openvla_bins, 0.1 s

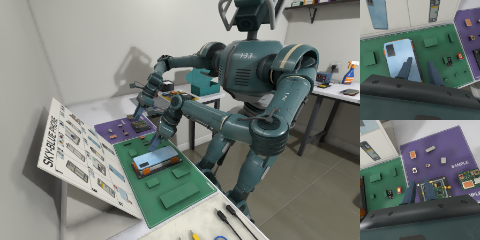R -224 -17 875, -49 86 14, -45 -39 80, 22. L -111 100 688, -55 76 34, -7 -44 89, 40. Base. Camera 454, -2 -89 -45

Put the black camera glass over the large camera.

128 128 128 128 128 128 51 124 125 136 128 146 137 92 128 128 128
